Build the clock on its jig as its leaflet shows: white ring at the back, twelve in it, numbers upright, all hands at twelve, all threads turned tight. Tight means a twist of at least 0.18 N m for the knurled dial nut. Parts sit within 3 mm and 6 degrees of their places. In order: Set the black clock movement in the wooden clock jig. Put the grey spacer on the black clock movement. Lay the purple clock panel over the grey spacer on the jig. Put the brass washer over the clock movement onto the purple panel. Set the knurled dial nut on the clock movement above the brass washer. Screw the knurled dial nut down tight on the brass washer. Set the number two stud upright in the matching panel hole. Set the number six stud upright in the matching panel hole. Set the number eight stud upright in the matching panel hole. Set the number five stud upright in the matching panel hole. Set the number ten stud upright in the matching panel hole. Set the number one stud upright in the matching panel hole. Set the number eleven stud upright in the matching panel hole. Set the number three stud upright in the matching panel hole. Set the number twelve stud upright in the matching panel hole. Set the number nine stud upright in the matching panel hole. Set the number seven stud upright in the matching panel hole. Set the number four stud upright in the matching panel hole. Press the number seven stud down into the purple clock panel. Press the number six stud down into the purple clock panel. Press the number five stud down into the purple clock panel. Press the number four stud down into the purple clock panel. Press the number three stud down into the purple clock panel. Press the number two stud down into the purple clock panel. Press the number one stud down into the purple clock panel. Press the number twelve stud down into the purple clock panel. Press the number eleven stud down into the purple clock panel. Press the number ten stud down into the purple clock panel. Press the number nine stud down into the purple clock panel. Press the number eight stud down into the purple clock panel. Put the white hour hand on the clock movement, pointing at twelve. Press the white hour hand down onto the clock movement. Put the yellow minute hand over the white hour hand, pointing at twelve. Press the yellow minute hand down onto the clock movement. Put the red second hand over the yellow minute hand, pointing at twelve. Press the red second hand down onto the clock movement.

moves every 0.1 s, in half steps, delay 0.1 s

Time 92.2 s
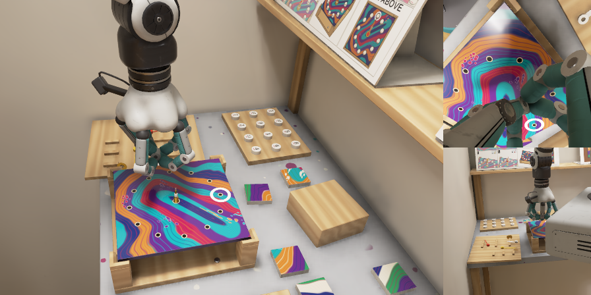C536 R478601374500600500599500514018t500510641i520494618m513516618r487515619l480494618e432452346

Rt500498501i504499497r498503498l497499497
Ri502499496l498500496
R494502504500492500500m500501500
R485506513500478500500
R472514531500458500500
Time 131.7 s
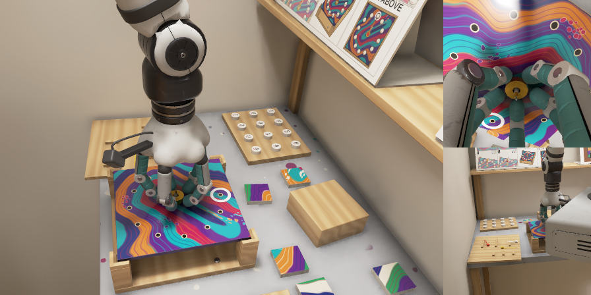C536 R487608363500600500513500599030t500477647i522493647m514519647r486519647l478493647e441456343

R498498499500432500500
R499498497500432500500
R499498497500432500500
R498500499500434500500
R498500499500434500500
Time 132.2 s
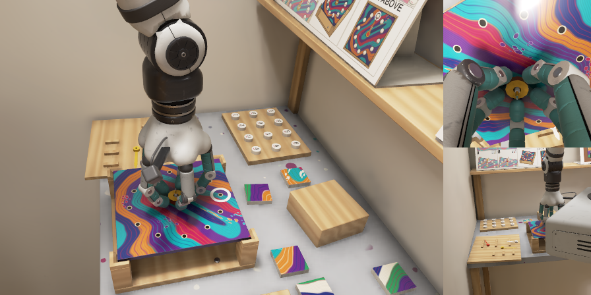C536 R487608363500600500452500588030t500477647i522493647m514519647r486519647l478493647e441456343

R500498500500432500500
R501498498500432500500
R498498499502432501500
R498498499502432501500
R498498499501432498500
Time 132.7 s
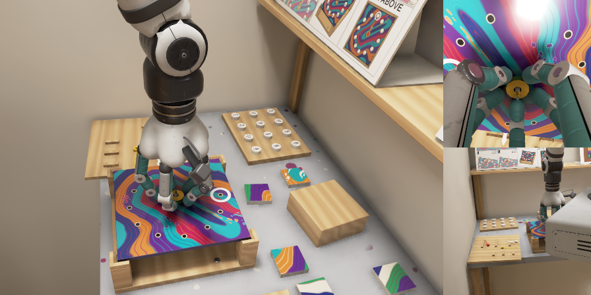C536 R487608364499600500409499542030t500477647i522493647m514519647r486519647l478493647e441456343

R499498497501432498500
R499498497500436500500
R498500499500444500500
R498500499500456500500
R498498499500476500500
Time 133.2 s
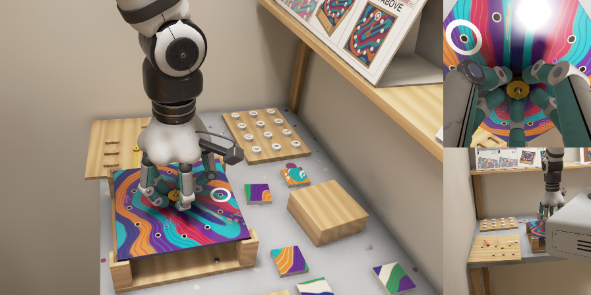C536 R487608364500600500401500486030t500477647i522493647m514519647r486519647l478493647e441456343

hold
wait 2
R499500497t500504500i496501500m498497500r502497500l504501500
R499502497t500505500i495501500m497496500r503496500l505502500
Rt500505500i495502500m497496500r503496500l505502500
R500502500500504500500t500504500i499500500m497496500r503496500l504501500
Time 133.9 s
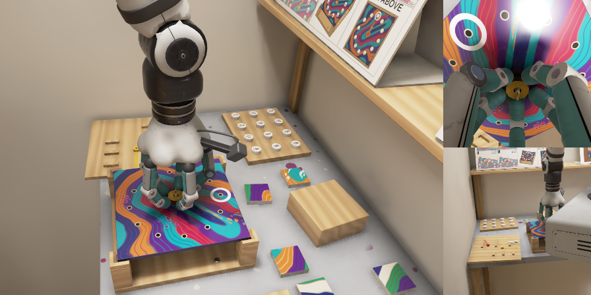C536 R487608363500600500402500479025t500480647i520494647m512517647r488517647l481494647e441456343

R498502499500524500500t500503498i495502497m498497497r503496497l505501497
R498502499500550500500t500506496i490503494m495493494r506493494l509502494
R498500499500578500500t500508495i487504493m493491493r507491493l512503493
R498500499500598500500t500505497i491503495m494494496r504494496l508502496
R498498499500604500500t500506497i490504495m494493496r505493496l509501496
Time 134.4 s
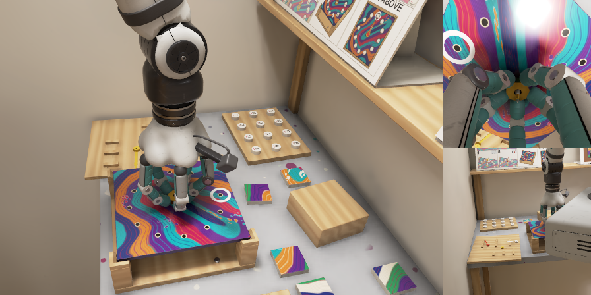C536 R487608363500600500401500514020t500483646i518494646m512515646r490515646l483495646e442457343

R498498499500606500500t500507497i488504494m492492495r506492495l511502495
R498498499500606500500t500507496l511502494
R498498499500606500500
R498498499500606500500
R498498499500606500500
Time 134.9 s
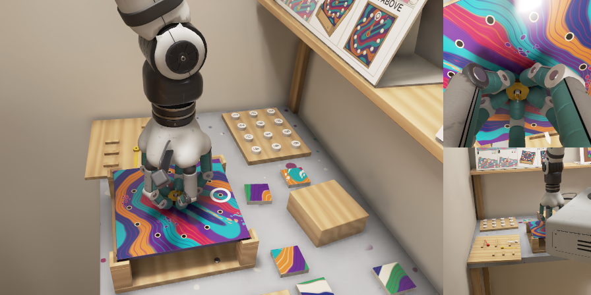C536 R487608363500600500456500590019t500482646i518494646m511514646r489514646l483495646e442457343

R500498500500606500500
R500498500500606500500l512501494
R498498499500606500500
R498498499500606500500
R498498499500606500500
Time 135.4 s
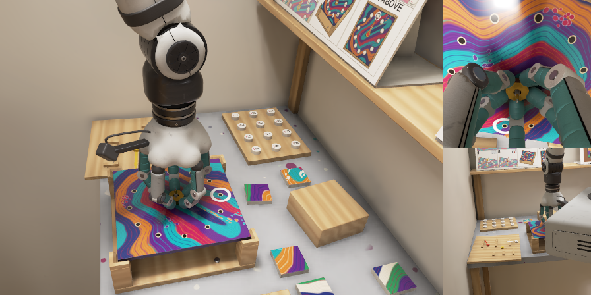C536 R487609363500600500551500586019t500482646i518494646m511514646r489514646l483495646e442457343

R498498499500606500500
R498498499500606500500
R500498500500606500500
R500498500501606498500
R498498499501606498500
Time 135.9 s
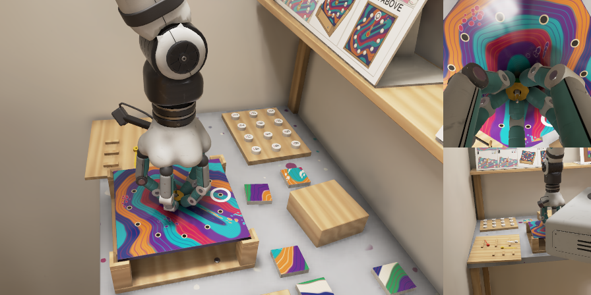C536 R487609363500600500600501505019t500482646i518494646m511514646r489514646l483495646e442457343

R498498499500606500500
R498498499500606500500
R498498499500606500500
R498498499500606500500
R498498499500608500500
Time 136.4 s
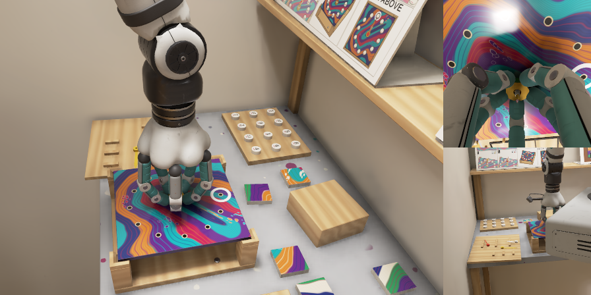C536 R487609363500600500559500420019t500482646i518494646m511515646r489514646l483495646e442457343

R498498499500608500500
R498498499500606500500
R498498499500606500500
R498498499500606500500
R498498499500594500500i488504493r507493495l512500494
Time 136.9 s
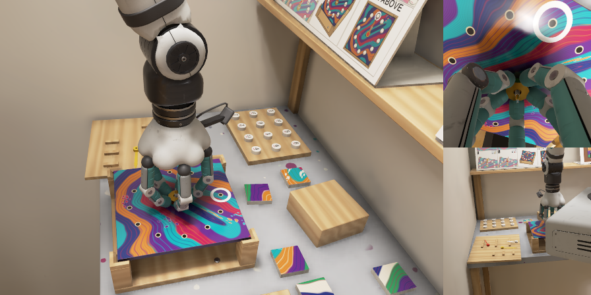C536 R487609363500600500465500406019t500482646i518494646m511515646r489514646l483495646e442457343

R498498499500578500500
R498498499500550500500
hold
Rt500505498i490503495m495494496r505496497l509500496
Ri491502496m496495497l508500496
